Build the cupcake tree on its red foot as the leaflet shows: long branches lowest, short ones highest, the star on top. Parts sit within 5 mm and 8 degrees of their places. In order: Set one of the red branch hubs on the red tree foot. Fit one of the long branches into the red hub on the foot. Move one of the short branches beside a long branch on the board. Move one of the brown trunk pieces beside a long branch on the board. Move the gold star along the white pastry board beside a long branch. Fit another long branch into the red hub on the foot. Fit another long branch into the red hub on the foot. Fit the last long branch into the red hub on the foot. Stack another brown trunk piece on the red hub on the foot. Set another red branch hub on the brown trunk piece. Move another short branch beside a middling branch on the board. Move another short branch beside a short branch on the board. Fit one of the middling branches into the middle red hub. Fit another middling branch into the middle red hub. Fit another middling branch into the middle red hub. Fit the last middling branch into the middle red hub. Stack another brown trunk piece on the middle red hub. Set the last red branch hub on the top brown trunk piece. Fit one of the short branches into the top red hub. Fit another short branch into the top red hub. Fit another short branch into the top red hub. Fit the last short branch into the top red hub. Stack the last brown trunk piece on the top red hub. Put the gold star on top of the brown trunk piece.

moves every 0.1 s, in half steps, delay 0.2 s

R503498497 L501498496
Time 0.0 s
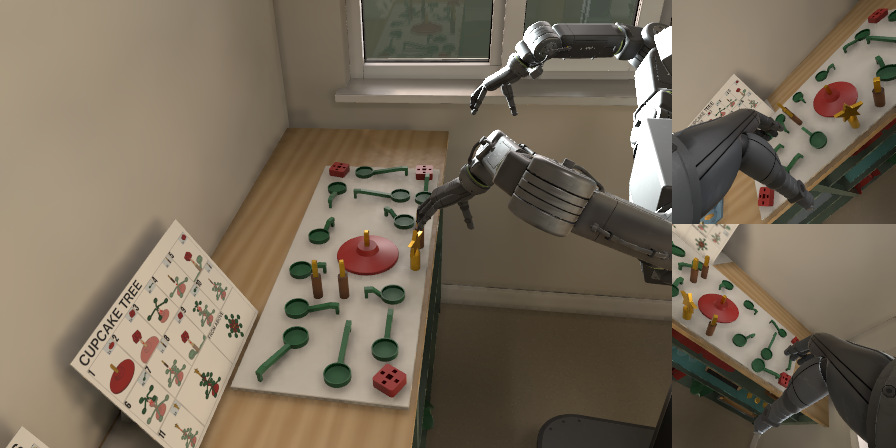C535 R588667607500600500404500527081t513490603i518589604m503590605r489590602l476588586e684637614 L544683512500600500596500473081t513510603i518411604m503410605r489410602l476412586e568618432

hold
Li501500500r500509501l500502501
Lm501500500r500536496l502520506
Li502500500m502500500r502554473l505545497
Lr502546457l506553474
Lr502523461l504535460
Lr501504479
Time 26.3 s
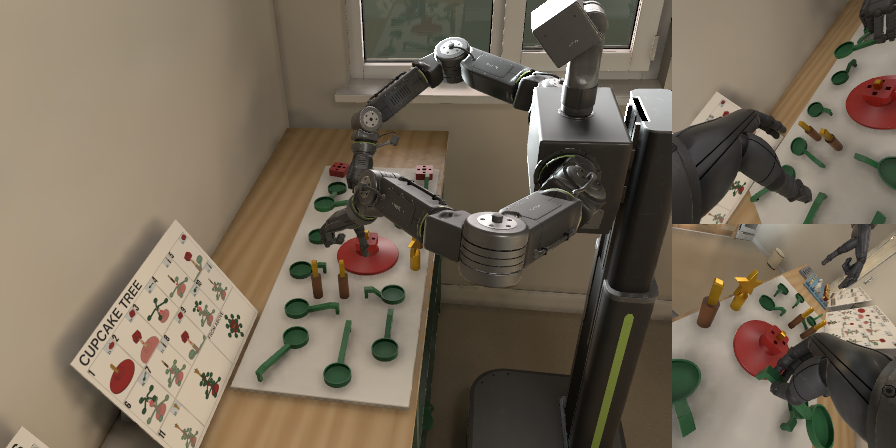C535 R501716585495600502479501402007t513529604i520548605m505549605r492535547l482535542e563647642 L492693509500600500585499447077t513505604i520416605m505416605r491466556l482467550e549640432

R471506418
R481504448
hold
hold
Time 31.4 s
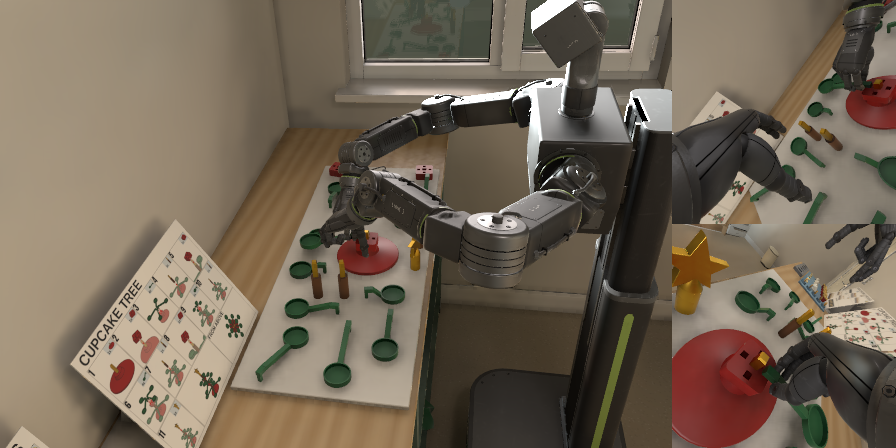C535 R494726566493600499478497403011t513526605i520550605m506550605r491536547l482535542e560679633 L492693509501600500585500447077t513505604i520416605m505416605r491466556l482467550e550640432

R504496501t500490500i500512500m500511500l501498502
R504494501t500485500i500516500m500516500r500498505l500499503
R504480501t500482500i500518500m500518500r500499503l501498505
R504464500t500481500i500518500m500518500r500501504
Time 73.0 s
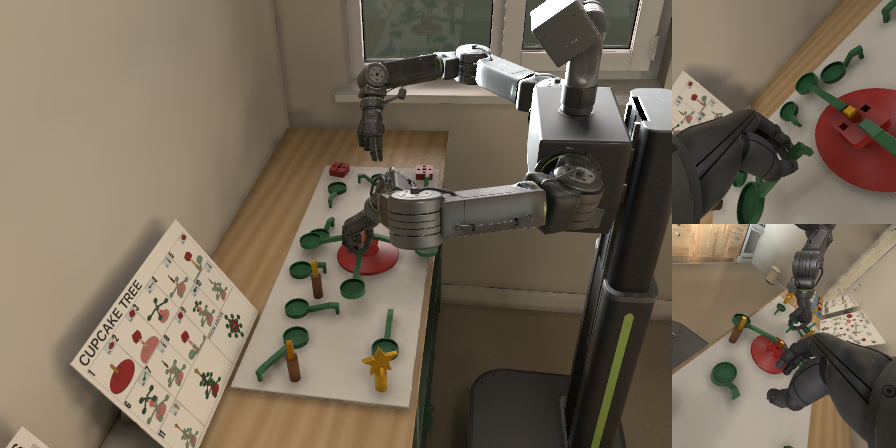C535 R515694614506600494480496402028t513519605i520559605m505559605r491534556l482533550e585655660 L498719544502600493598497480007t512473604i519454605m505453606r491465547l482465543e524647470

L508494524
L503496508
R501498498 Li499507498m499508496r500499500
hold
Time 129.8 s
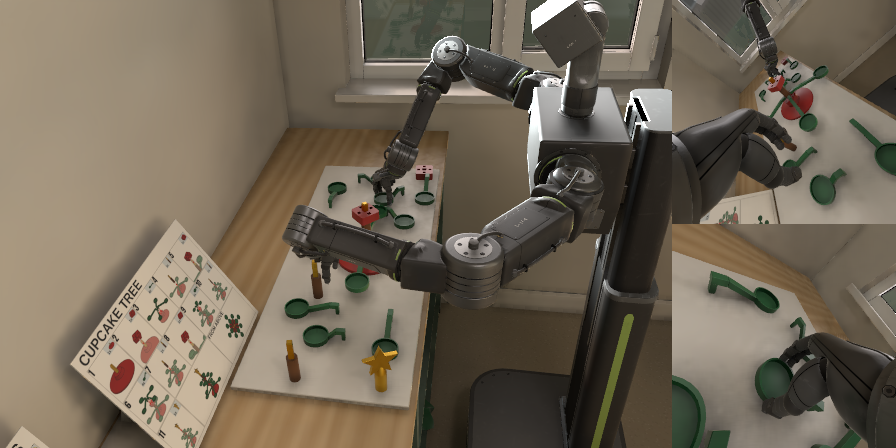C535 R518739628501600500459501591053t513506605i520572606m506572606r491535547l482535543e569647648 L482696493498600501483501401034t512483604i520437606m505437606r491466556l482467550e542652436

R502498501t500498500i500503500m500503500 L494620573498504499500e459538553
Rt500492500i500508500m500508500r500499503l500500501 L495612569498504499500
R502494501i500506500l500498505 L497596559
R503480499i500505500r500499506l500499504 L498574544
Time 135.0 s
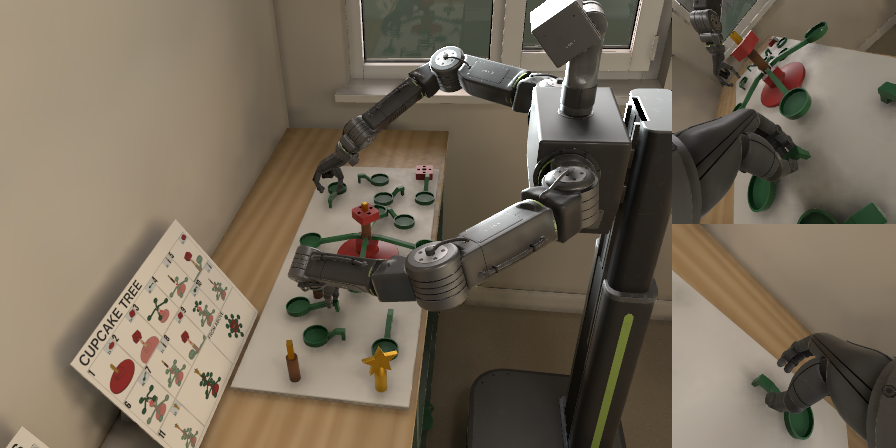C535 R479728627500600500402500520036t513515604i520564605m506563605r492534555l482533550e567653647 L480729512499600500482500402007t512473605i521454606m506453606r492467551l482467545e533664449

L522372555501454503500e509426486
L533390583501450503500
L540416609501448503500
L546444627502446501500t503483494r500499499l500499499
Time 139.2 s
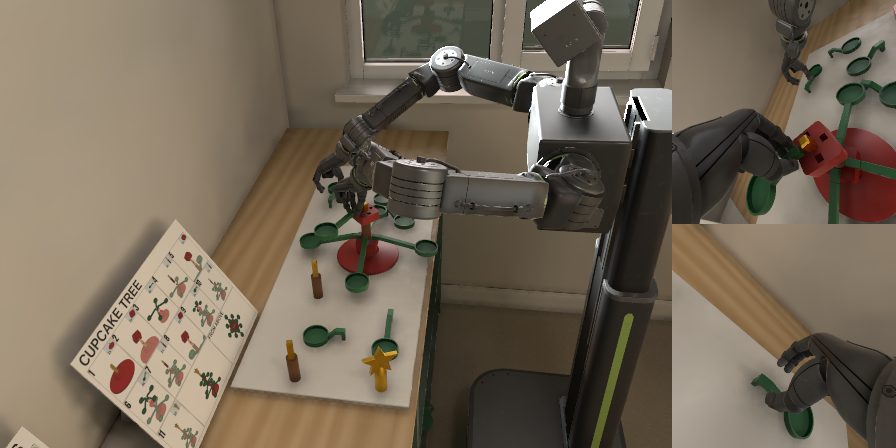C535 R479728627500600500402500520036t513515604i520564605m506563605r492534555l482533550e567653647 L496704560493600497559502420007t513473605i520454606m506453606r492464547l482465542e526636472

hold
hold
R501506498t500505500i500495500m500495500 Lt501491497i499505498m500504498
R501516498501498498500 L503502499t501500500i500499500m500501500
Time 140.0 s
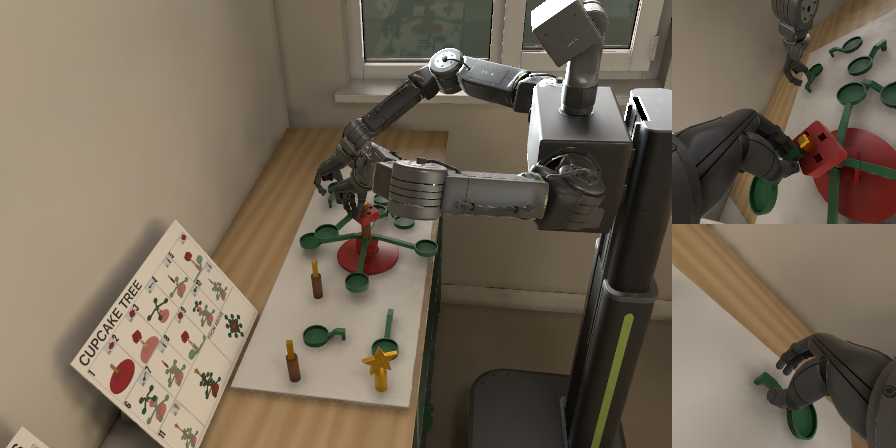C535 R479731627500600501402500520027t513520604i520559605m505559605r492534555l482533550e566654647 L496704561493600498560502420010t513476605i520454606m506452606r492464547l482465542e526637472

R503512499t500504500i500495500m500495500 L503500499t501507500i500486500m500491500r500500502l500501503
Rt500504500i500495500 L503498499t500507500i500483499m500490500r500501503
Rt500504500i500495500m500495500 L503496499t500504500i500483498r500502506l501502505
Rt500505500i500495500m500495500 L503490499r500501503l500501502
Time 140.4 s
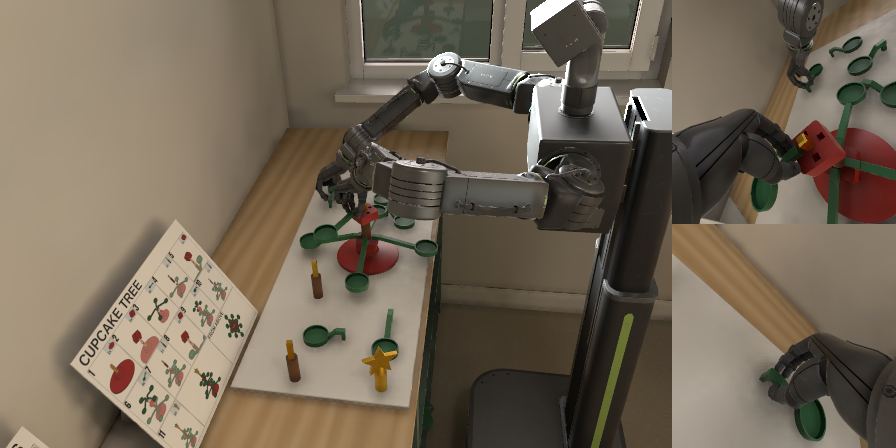C535 R479735627501600500402500519015t513525605i520552605m506552605r492534555l482533550e566657646 L496704561493600497560502420024t513481605i520444606m506444605r492464548l482465544e526637472

Rt500505500i500495500m500495500 L504482500i500500501l501502503
Rt499500500i500498500m500497500 L504476500t500499500i500505501r500500502l500501502
Rt500506498i499497499m500498499 L504478500
Rt501512496i499495498m499496498r500500498l500501498 L503482499
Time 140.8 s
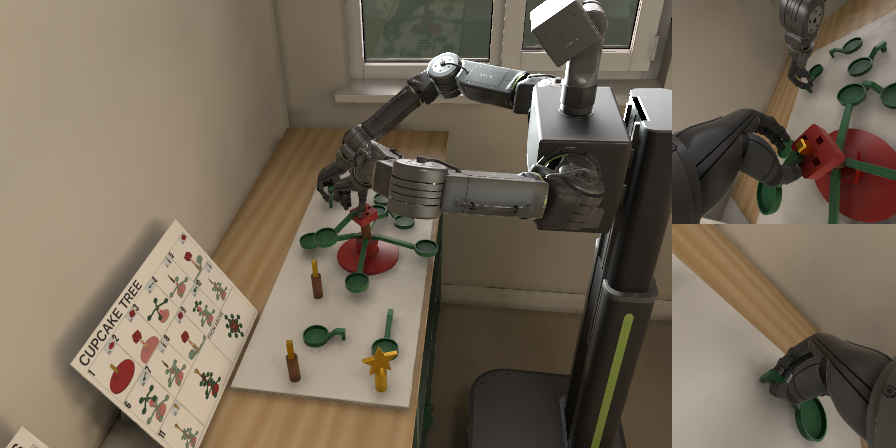C535 R479735627500600501402500519010t513527605i520549606m506549606r492534555l482533550e566657646 L496702561493600497560502420031t513482605i520436605m506440605r492466552l482467547e526636472

Rt502517494i499494497m499494496l501500498 Lr500500502l500500501
Rr500500497 Lm499501500
Ri498492497m500493496l501501498
Rr500500498l501500498 Lr500500501
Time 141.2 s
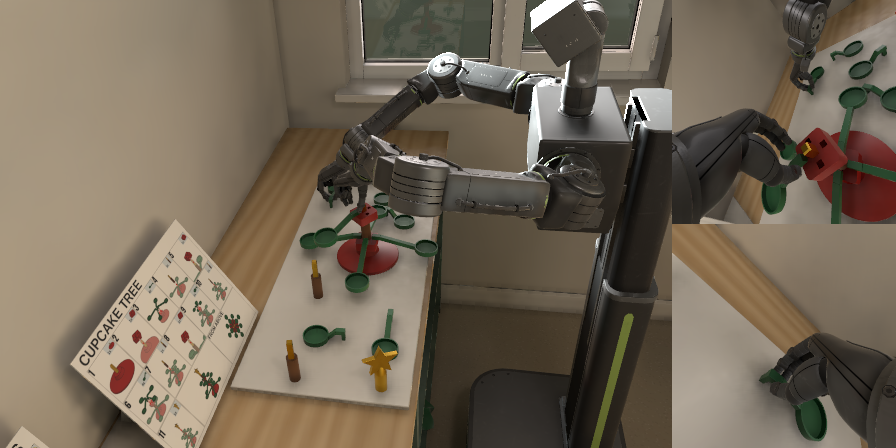C535 R479735627501600501402500519008t513528604i520548605m505549605r492534554l482533548e566657646 L496700561493600497560502420028t513481605i520440605m506440605r492466554l482468549e526635472

Rr500500498
Rm499493497r500500498l500500498
hold
Rr500500498l500500498
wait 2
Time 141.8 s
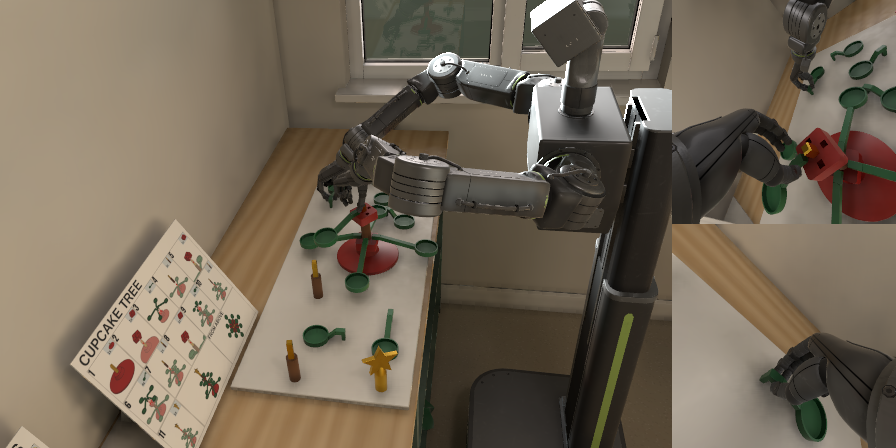C535 R479735627501600500402500519008t513529604i519548605m505549605r492533550l482533545e566657646 L496700561493600497560502420028t513481605i520441605m505441605r492466555l482468549e527635472

R504478491r500501498l500501499 L501482485500498500500e507486492
R507460481500498500500 L499468468500494500500
R516442457500490500500e502462501 L498462431501486498500
R527432429500480500500 L494466397503480497500
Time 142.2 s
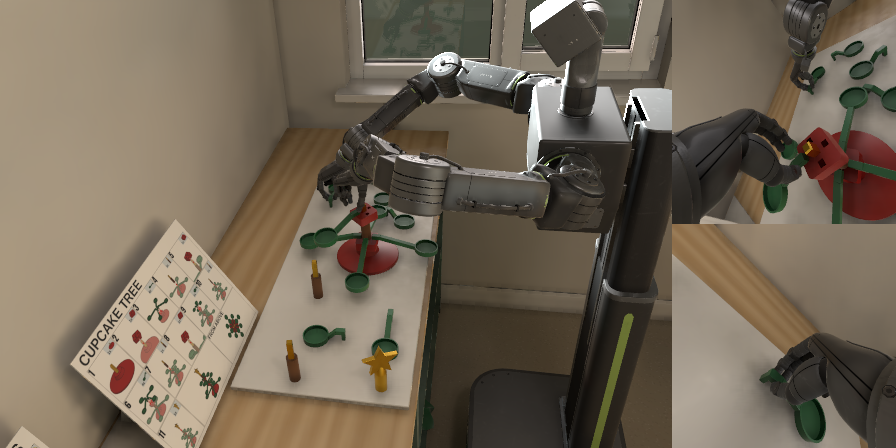C535 R479733626500600500402500519008t513529604i519548605m505549605r492534548l482534543e566657646 L496699560493600497560502420028t513481605i520441605m505441605r492466555l482468549e527634471

R536424405501468498500 L491476366504472495500
R540418389501458498500 L488484350505468493500e556508384
R542414383503450497500 L487490348503466493500e561516388
R543414381503446497500 L489494353503466493500e565522396
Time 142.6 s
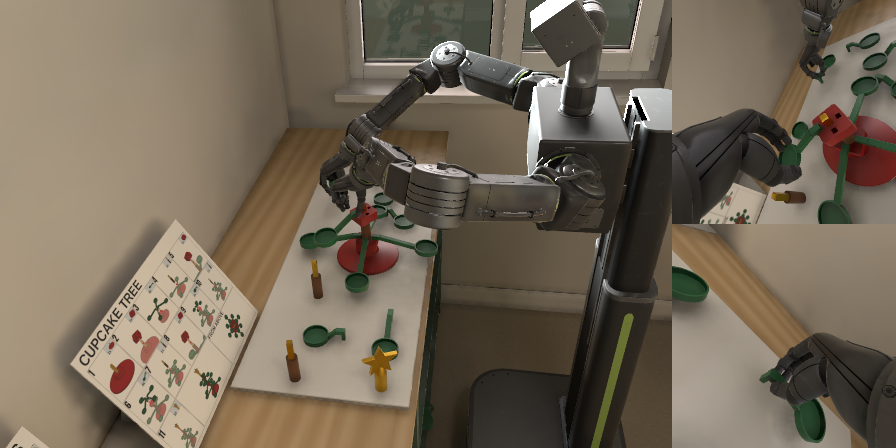C535 R483723615500600501400500507007t513529604i519548605m505548605r492534548l482534543e567650647 L495693543495600498569502428028t513481605i520441605m505441605r492466555l482468549e532632459

R543412381501444498500 L491496371502472494500
R543414381501444498500 L493498388500478496500
R543418386501446498500 L496500415499484497500
R542424390501452498500e486460469 L497498439499490497500
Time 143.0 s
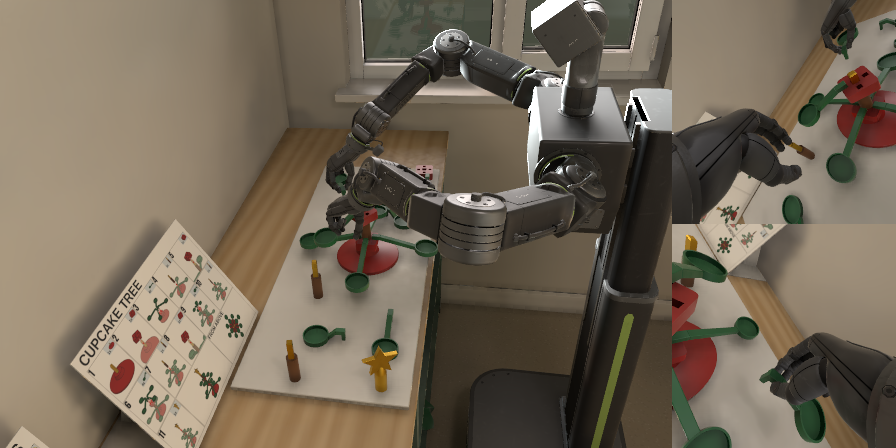C535 R490706593501600503404501474007t513529604i519548605m505548605r492534548l482534543e568640645 L492692518499600500582501443028t513481605i520441605m505441605r492466555l482468549e545636437

R538436399501462498500 L498498465
R533454412501470498500 L500498483
R527480433501480498500
R519500456500486500500
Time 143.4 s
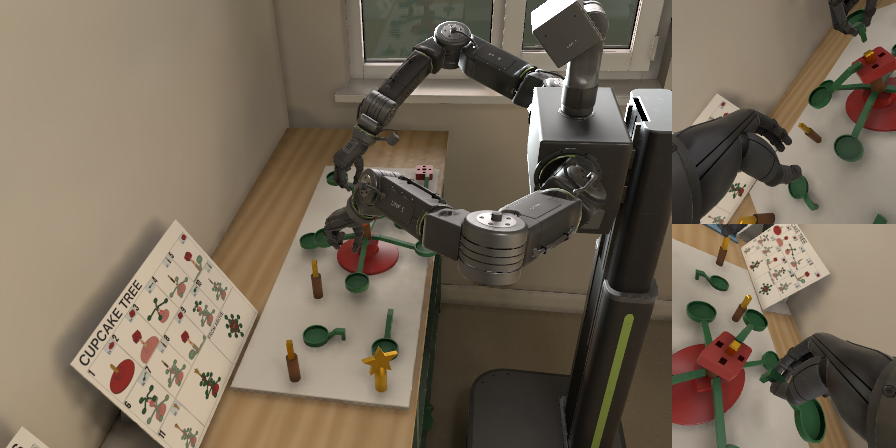C535 R496696578501600504412502453007t513529604i519548605m505548605r492534548l482534543e566635642 L492692510500600500584500446028t513481605i520441605m505441605r492466555l482468549e549639432

hold
Rt500515495r500501499l500501500
hold
R504500500
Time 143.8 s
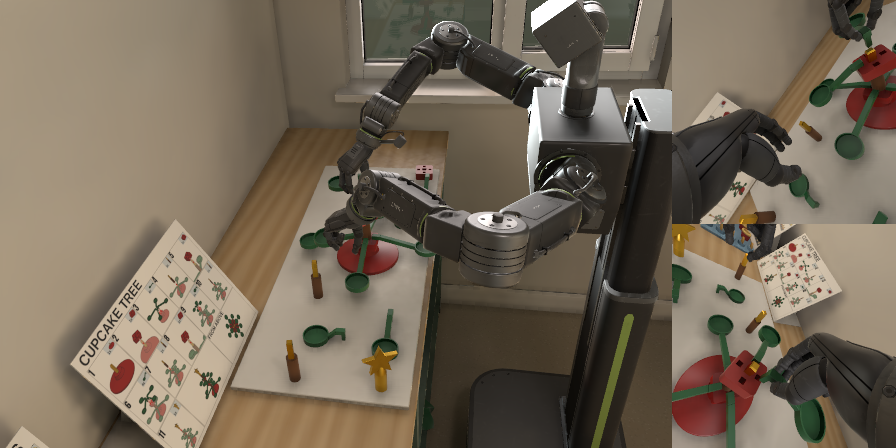C535 R498696570500600505415503447007t513529604i519548605m505548605r492534548l482534543e564634638 L492692509500600500584500446028t513481605i520441605m505441605r492466555l482468549e550639432

hold
hold
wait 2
R501500503 L503498503
hold
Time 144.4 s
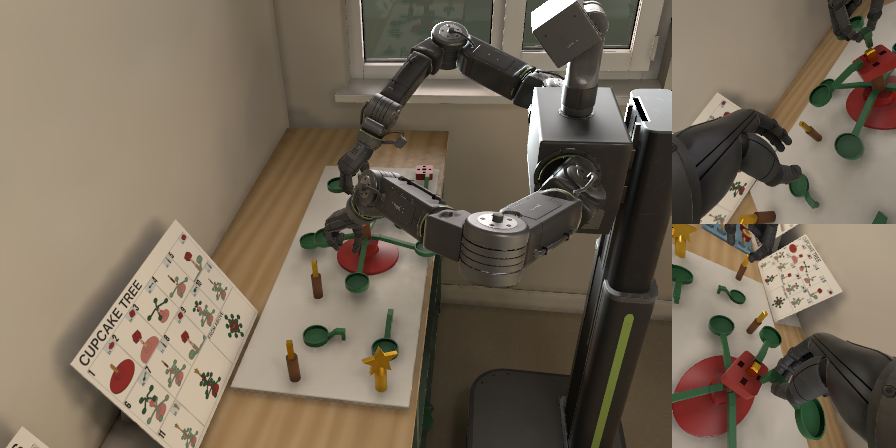C535 R498696570500600504416503446007t512529604i519548605m505549605r492535547l482535543e564634638 L492692509500600500584500446028t513481605i520441605m505441605r492466555l482468549e550639432

hold
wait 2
R495504496504502495500
R488510491506504489500
R488514491t502515495r499501500
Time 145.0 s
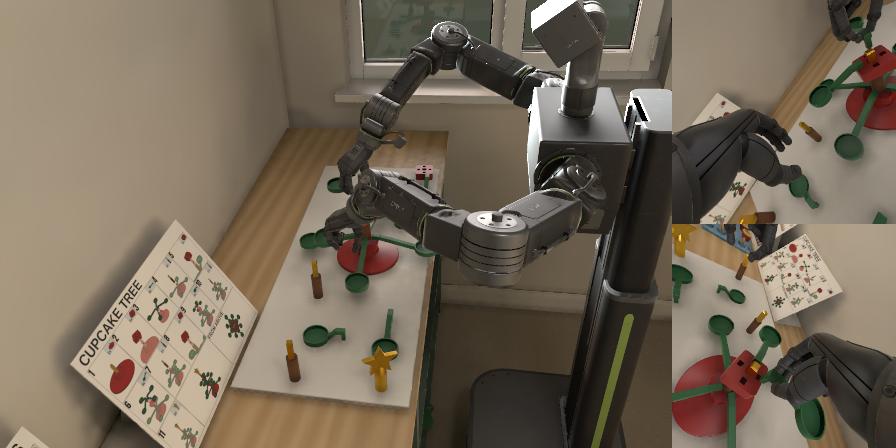C535 R498696570501600504416503447007t512529604i519548605m505549605r492535547l482535543e563634638 L492692510500600500584500446028t513481605i520441605m505441605r492466555l482468549e549639432

R496512494
R503510499503500499500
R504506501
R504508501
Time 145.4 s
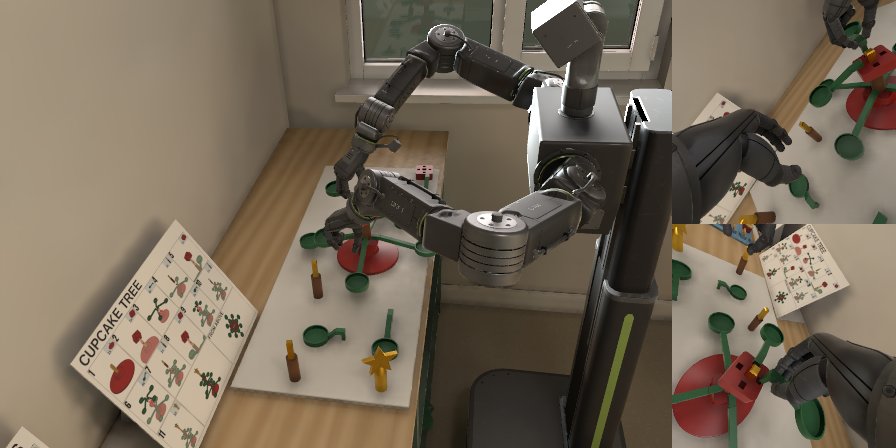C535 R496698569505600507415508448007t512529604i519548605m505549605r491536547l482535543e561635635 L491692510500600500584500446028t513481605i520441605m505441605r492466555l482468549e549639432

R504512501
R504512501
hold
R504504501
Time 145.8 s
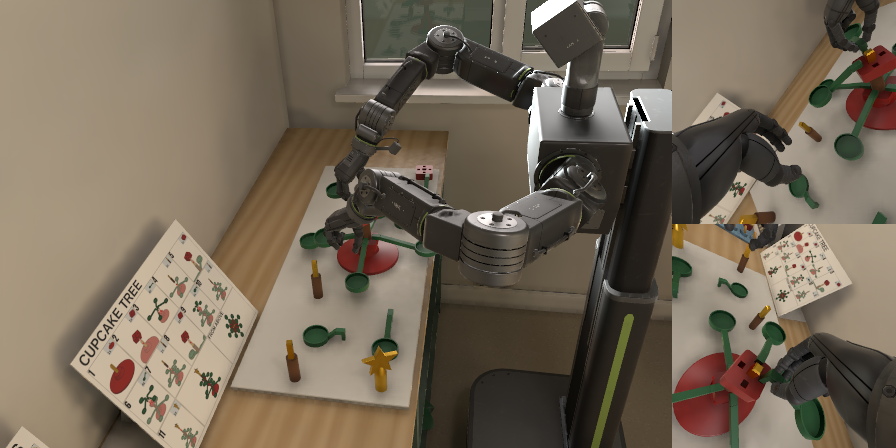C535 R497700569505600508415509448007t512529604i519548605m505549605r491536547l482535543e560635635 L492692510500600500584500446028t513481605i520441605m505441605r492466555l482468549e549639432

hold
hold
hold
R504506501
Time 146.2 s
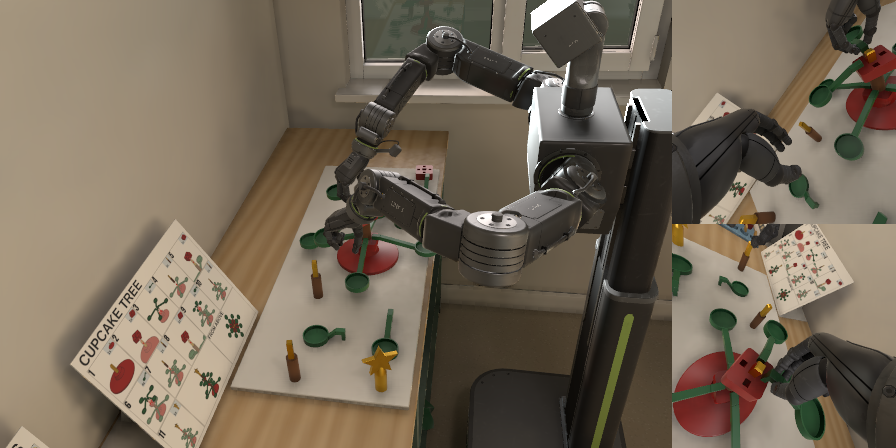C535 R497701569505600508415509448007t512529604i519548605m505549605r491536547l482535543e560636635 L492692510500600500584500446028t513481605i520441605m505441605r492466555l482468549e549639432

R504512501
R506516502499500502500
R506514502
R504510501e500500500
R503506503
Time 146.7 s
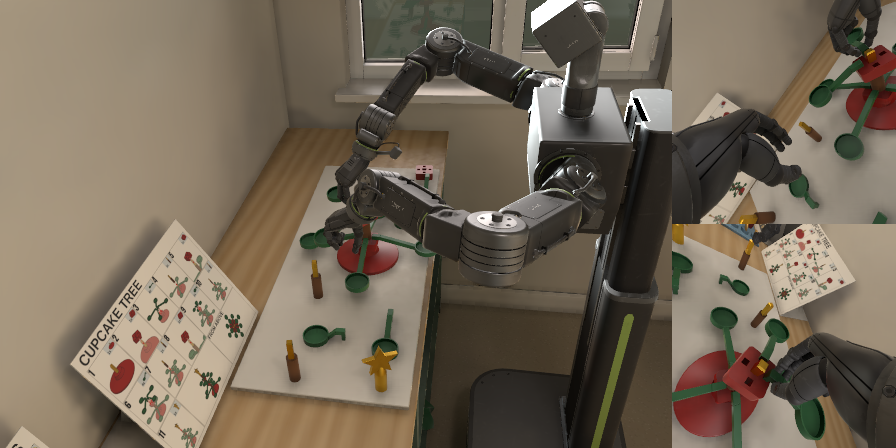C535 R497703569505600508415509448007t512529604i519548605m505549605r491536547l482535543e560637635 L492692510500600500584500446028t513481605i520441605m505441605r492466555l482468549e549639432

hold
hold
hold
Rt501508498i500496499m500496499
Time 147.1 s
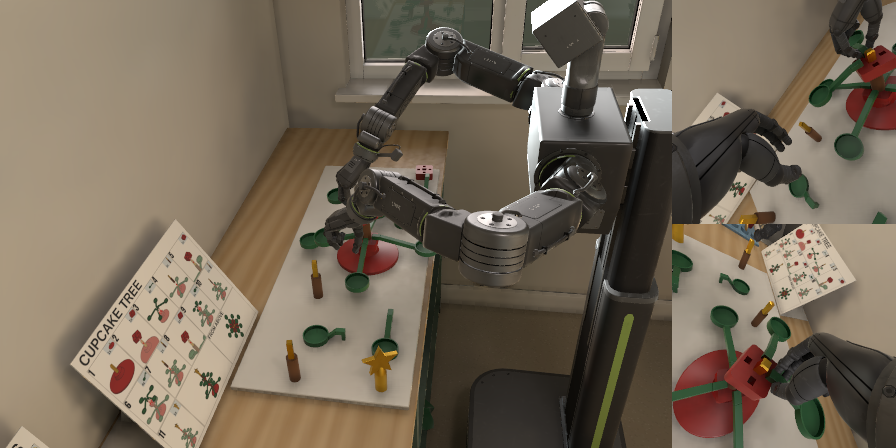C535 R497704569505600507415508448007t512528604i519548605m505549605r491536547l482535543e560636635 L492692510500600500584500446028t513481605i520441605m505441605r492466555l482468549e549639432

Rt500501500i500501500m500499500
Rt500499500m500501500
Rt500499500i500502500m500502500
R503500499t500499499i500503500m500503499
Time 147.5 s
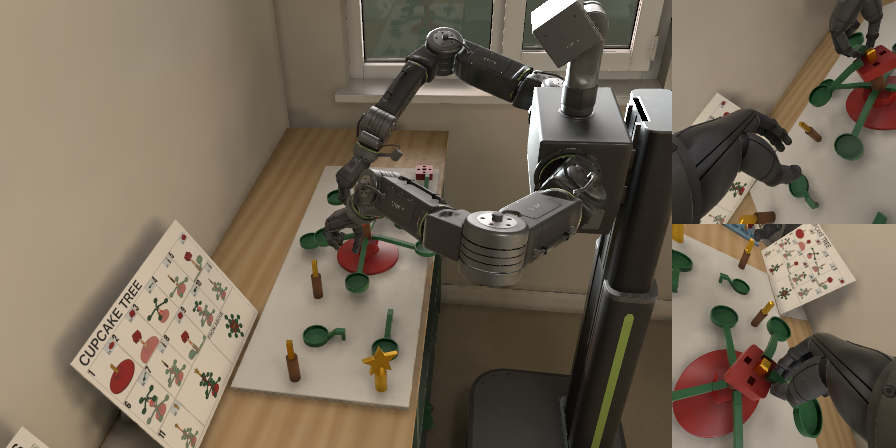C535 R497704570505600507415508448009t512527605i519548605m505549606r491536547l482535543e560636635 L492692510500600500584500446028t513481605i520441605m505441605r492466555l482468549e549639432

Rt500498500i500504501m500503500
Rt501492500i500513501m500509500r500500501l500499502
R502494501t501489500i500518500m500512500r500498505
R502478501t501491500i500520499r500499504l501498505
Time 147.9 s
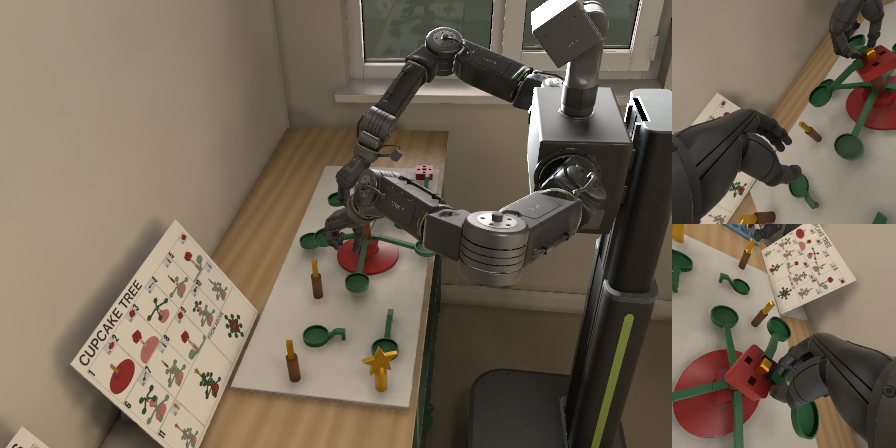C535 R497704569505600507415508448014t512525604i519549605m505552605r491536547l482535543e560636635 L492692510500600500584500446028t513481605i520441605m505441605r492466555l482468549e549639432

R504456501500502500500i500514499m500506500l500500503
R512438513500506500500i501501500r501498503l500500503
R526432533499510502500i501495501r501498503l500500501
R547454567497516501500r500499504l500500501e557474553
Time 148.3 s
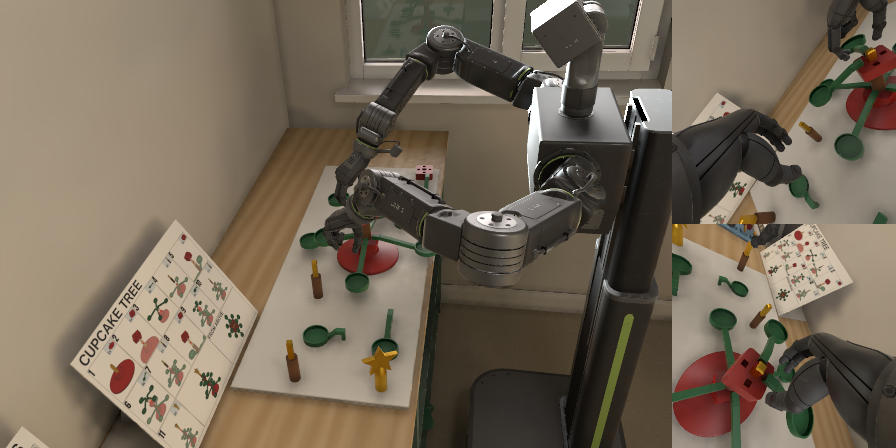C535 R497700569505600507415508448039t513515605i519570604m505563605r491535551l482534547e561635635 L491692510500600500584500446028t513481605i520441605m505441605r492466555l482468549e549639432

R567484596497522501500l501499502
R581518618497530501500
R591540628497534501500
R594554632497538501500e613542592
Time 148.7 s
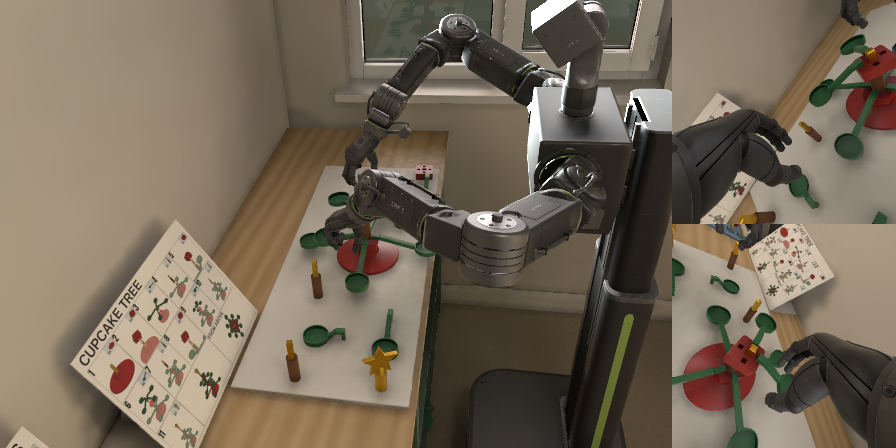C535 R506694583504600506409506459037t513515605i520564605m505564605r491533556l482533550e573631647 L492692510500600500584500446028t513481605i520441605m505441605r492466555l482468549e549639432

R594560630497542501500e620552584
R593560627497542503500e631574577
R593560627497542503500
R592560629499542504500
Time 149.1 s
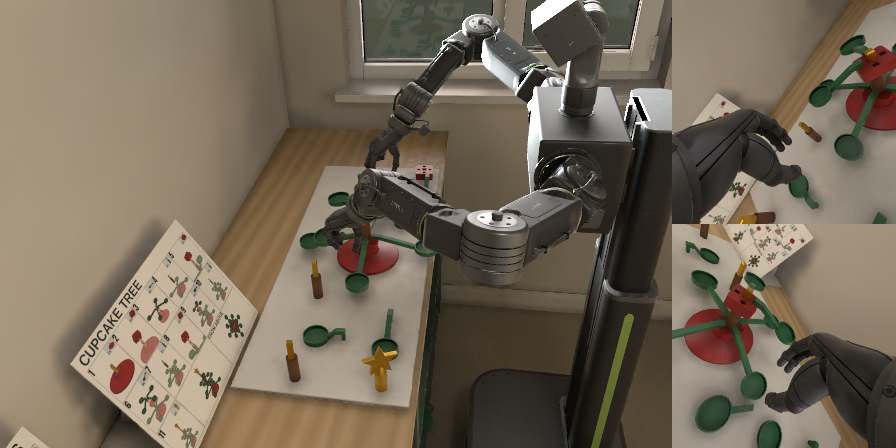C535 R521703604503600503402504480037t513515605i520564605m505564605r491533556l482533550e593640662 L492692510500600500584500446028t513481605i520441605m505441605r492466555l482468549e549639432

R592560629499542502500
R593560627499538502500
R589558621499534502500
R581552609500528500500
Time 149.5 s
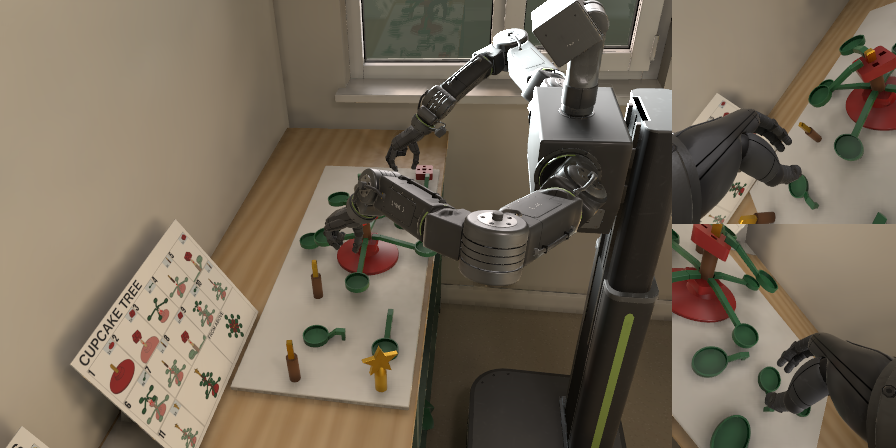C535 R536713626501600500400501503037t513515605i520564605m505564605r491533556l482533550e619654669 L492692510500600500584500446028t513481605i520441605m505441605r492466555l482468549e549639432

R569544594502522501500
R553534574502516501500
R540524553
R523514530
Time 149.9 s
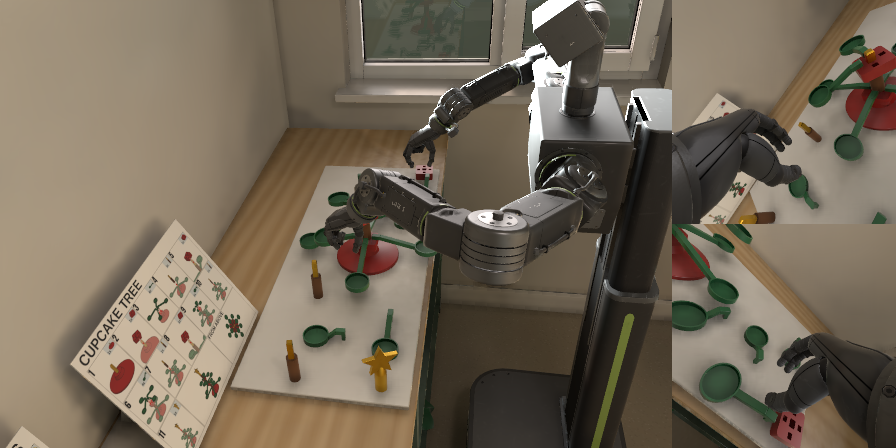C535 R547720641500600500401500516037t513515605i520564605m505564605r491533556l482533550e636662667 L492692510500600500584500446028t513481605i520441605m505441605r492466555l482468549e549639432

hold
hold
hold
hold
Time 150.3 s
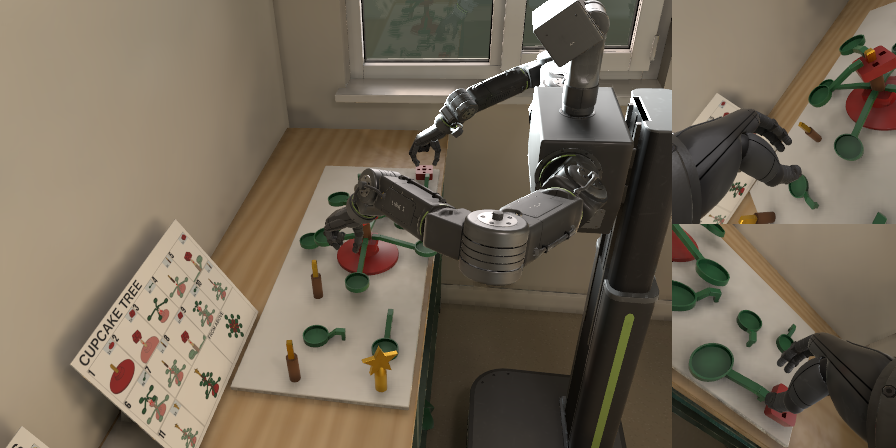C535 R550723646500600500402500519037t513515605i520564605m505564605r491533556l482533550e644664665 L492692510500600500584500446028t513481605i520441605m505441605r492466555l482468549e549639432

R503498499500502500500
hold
R503492499e497492501 L503492499e499490502
R503482499e497480501 L503482499e499478502
R503468499e497466501 L503468499e499466502
R503454499e497456501 L503454499e499456502
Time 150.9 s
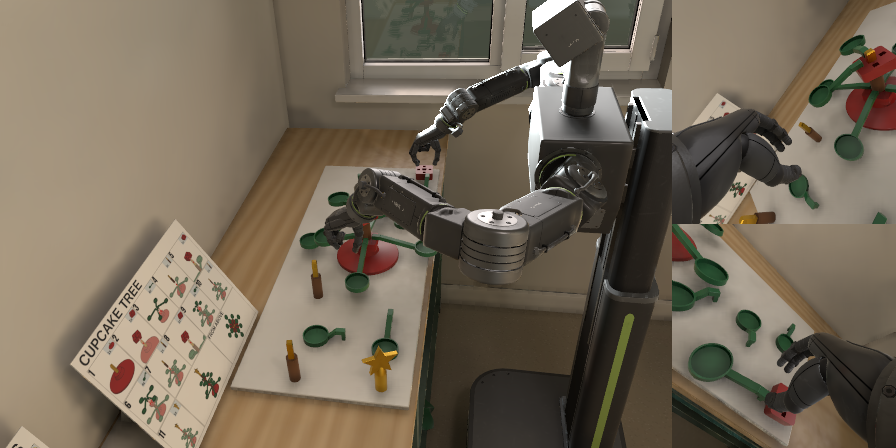C535 R550722646500600500402500520037t513515605i520564605m505564605r491533556l482533550e644664665 L492692510500600500584500446028t513481605i520441605m505441605r492466555l482468549e549639432

R503440499e500452500 L501440498e499450502
R503438499e500450500 L501438498e499446502
R503442499e498448499 L501440498e499446502
R502446501e497448501 L503444499e499448502
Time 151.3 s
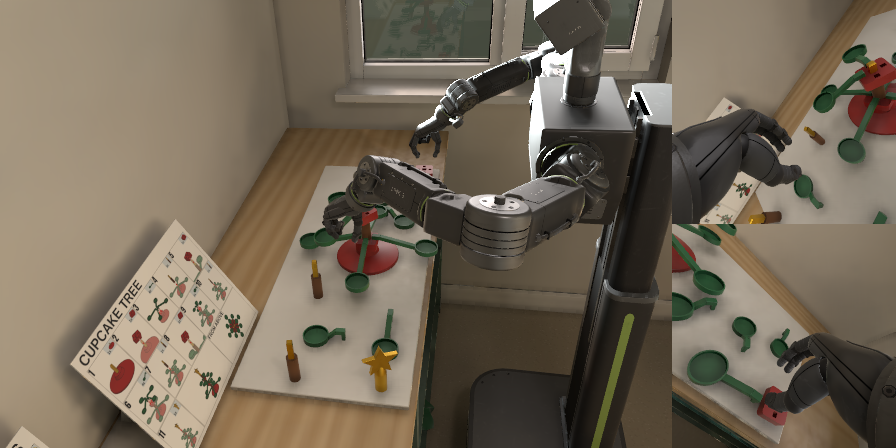C535 R550713646500600500402500520037t513515605i520564605m505564605r491533556l482533550e644656665 L492683510500600500584500446028t513481605i520441605m505441605r492466555l482468549e549630432

R500448500e497452501 L503448499e499452502
R500454500e497454501 L503454499e497454501
R501448498e497450501 L503450499e497450501
R503446499e497444501 L503446499e497446501
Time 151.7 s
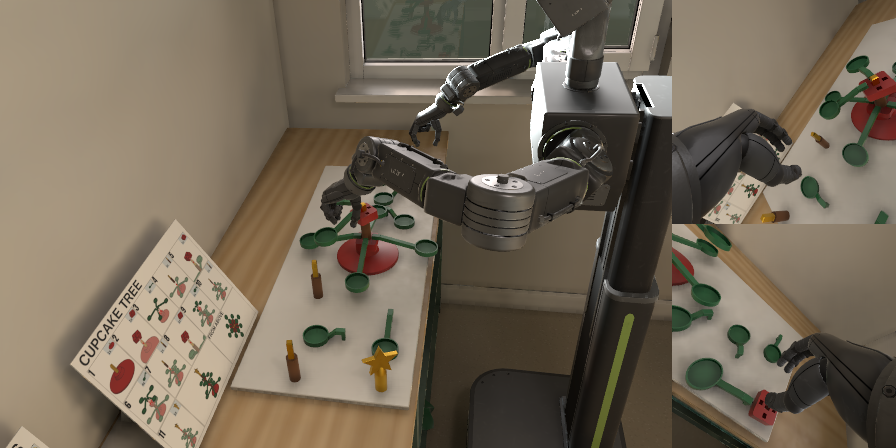C535 R550704646500600500402500520037t513515605i520564605m505564605r491533556l482533550e644648665 L492674510500600500584500446028t513481605i520441605m505441605r492466555l482468549e550622432

R503442499e497442501 L503442499e499444502
R503446499e497448501 L503446499e499448502
R503450499e497452501 L503452499e499452502
R503458499e497456501 L503458499e497456501
